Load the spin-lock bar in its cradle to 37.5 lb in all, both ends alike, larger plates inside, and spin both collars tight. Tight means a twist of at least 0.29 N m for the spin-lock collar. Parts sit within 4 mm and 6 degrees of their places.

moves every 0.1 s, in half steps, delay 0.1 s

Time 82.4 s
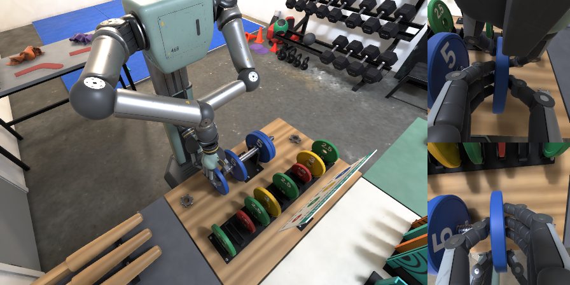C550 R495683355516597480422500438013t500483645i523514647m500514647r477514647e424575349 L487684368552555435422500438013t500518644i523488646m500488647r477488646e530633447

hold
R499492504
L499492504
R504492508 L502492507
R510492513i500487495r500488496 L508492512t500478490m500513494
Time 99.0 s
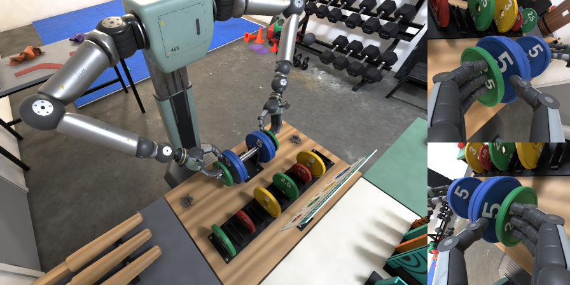C550 R494680370583552517477561424035t500474645i523527646m500526646r477527646e378590355 L552682415466550420419442497035t500526645i523473646m500474646r477474646e586591526

R503498510513480477500t500497500i500501500m500503500r500501500 L490494500487522523500t500503500i500498500m500498500r500499500
R509496515508486483500t500496500i500503500m500504500r500503500 L484494495492514517500t500504500i500496500m500496500r500497500
R517494521505492491500t500494500i500506500m500505500r500505500 L476494488495508509500t500506500i500494500m500494500r500495500
R521494525i500507500r500507500 L471494485i500492500m500492500r500493500
R524496524i500506500m500504500r500507500 L473498483t500505500i500493500m500493500r500494500
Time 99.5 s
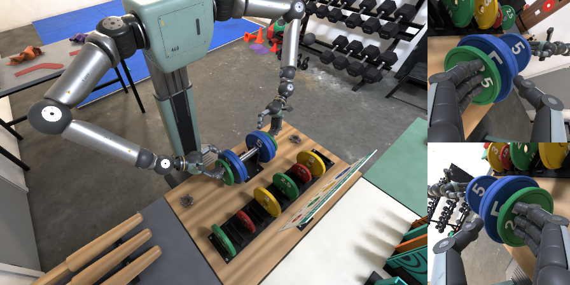C550 R496679373587538532496569428052t500465645i523535646m500535646r477534646e381595355 L548680413449538422429431513052t500535645i523465646m500465646r477465646e587595522

R521498519i500504501r500505501 L478500485m500495500r500495500
R516500512i500501501m500501501 L483500489m500499500
R508500509i500499500r500499500 Li500501500m500501500
Ri500497500r500497500 Lr500501501
Rm500499501 Li500503501m500503501
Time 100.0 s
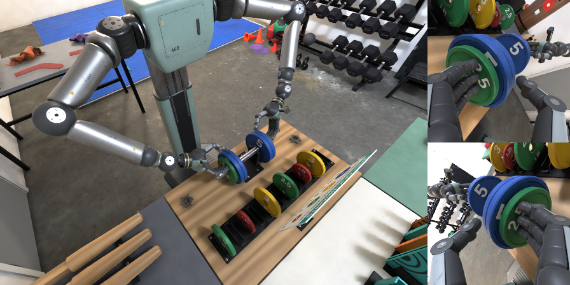C550 R499679375587538532496569428057t500463645i523539647m500538646r477539647e382596354 L546680412450538422429431512059t500537645i523460646m500460646r477460646e587596521

Ri500496500m500498501 Li500504501m500504501r500502501
Rr500497500 Li500504500m500505500r500503500
Rm500498501 L493496497i500505500m500505500r500504500
R497492500i500496499r500497500 L499492502m500505500
R490486490500500500500t500501500m500498500 L507484503500500500500t500498500i500503500m500503500r500502500
R481478469495506503500t500505500i500496500m500495499r500496500 L520474501502494494500t500495500i500500499m500505500r500504500
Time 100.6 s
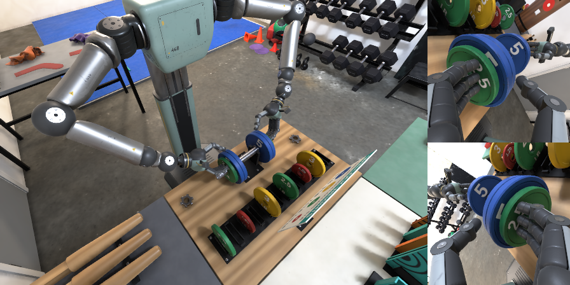C550 R499679375587538532496569428056t500463645i523536647m500537647r477536647e382596354 L547680412449538423429431512057t500537645i523462647m500462647r477462647e587595521

R477472451490514510500t500508500i500494500m500492499r500493500 L531470494506486487500t500491500i500498500m500506500r500507500
R480470438484520513500t500511501i500491501m500490500r500490500e471458505 L535466479508480481500t500489500m500509500r500510500
R484476431482522516500t500510500i500490500m500489500r500489500e479462504 L532468467509476476500t500495500m500510500r500511500
R487480426481524518500t500506498i500497499m500497499r500496499 L525472456510476475500t500494500m500506500r500506500
R489484427479524519500t500501500i500499500m500499500r500499500 L516478448509476476500t500496500m500506500r500506500
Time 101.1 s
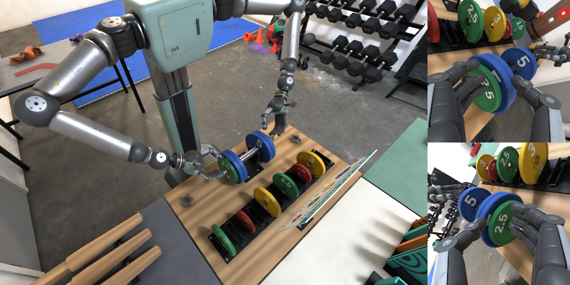C550 R494673361586548515480560422036t500472645i523526647m500526647r477526647e374587356 L555672407466548419419441498038t500528645i523462647m500472647r477472647e587589525

R491488428479524519500t500502500i500497500m500498500r500498500 L508484442509474476500t500493498i500504499m500503499r500503499e509490441
R491492431481524518500t500507499i500496500m500496500r500496500 L501492442512474476500t500499500i500502500m500502500r500502500
R491498431481524518500t500500501i500499500m500499500r500499500 L496496438510474475500t500499500i500504500m500501500r500501500
R492502433481524518500t500501500i500499500m500499500r500499500 L495506439510474475500i500506500
R495506432479524517500t500499501 L492514440510474475500i500510500
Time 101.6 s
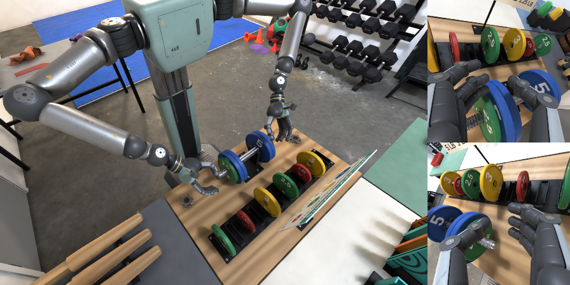C550 R491671340577563487454539420027t500477644i523523646m500523646r477522646e373583356 L558670391498560420411461474029t500524645i523465647m500477647r477477647e589587509

R496510435479524517500 L491520441509474476500i500511500
R496516435481524518500 L489522440509474476500t500493498i500502499m500504499r500504499
R497520436481524518500e555498480 L491526441512474476500t500486496i500503499m500508498r500508498
R497524436481524518500e562502480 L493528441510476475500t500501500i500504500m500499500r500499500
R498524442481524518500e561508482 L494528444509476476500m500497501r500497501
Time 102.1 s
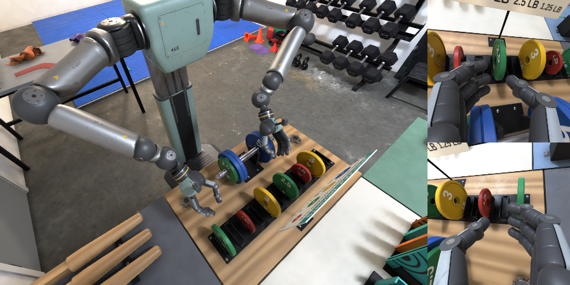C550 R490676321560569459432516428028t500476645i523522646m500522646r477522646e383582352 L556676374530564429414485450020t500518643i523474646m500481646r477481646e583592478

R499520456484518513500e553510488 L495522458507480482500m500496501r500496501e449548426
R500512472488512508500e537508492 L497516475504486488500e463530450
R500502490e522500495 L499504492
R499498502499502502500e510500497 L499500502
hold
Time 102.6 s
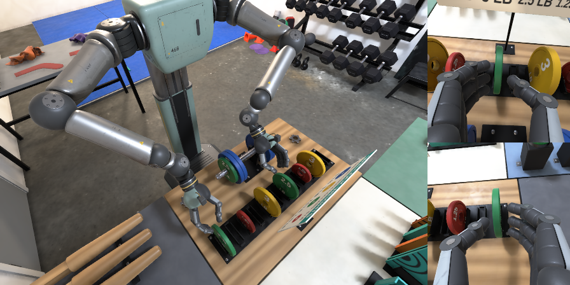C550 R489681309546568443422500438028t500476645i523522646m500522646r477522646e393584349 L556681364549562438422500438027t500523644i523478646m500478647r477478647e572602461

hold
hold
hold
R502498504
R503498505 L502498501
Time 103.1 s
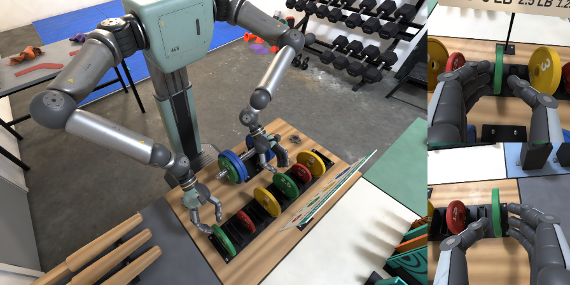C550 R489681309545569443422500438028t500476645i523522646m500522646r477522646e393584349 L556681364549562438422500438027t500523644i523478646m500478647r477478647e572602461

hold
hold
hold
R504504498 L503504500
R509510495 L509510495
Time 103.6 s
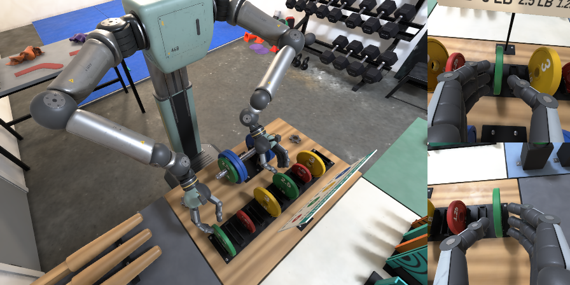C550 R490681309545569443422500438028t500476645i523522646m500522646r477522646e394584349 L556681363549562438422500438027t500523644i523478646m500478647r477478647e572602461

R514518488 L517520485
R519526482t500502500i500499500m500499500r500499500 L523528475t500499500i500501500m500502500r500502500
R523528478t500506500i500496500m500495500r500495500 L525530469t500496500i500504500m500505500r500505500
R520526478i500496500 L524528470i500504500
R514518486t500506500i500496500m500495500r500495500 L518522481t500496500i500504500m500505500r500505500
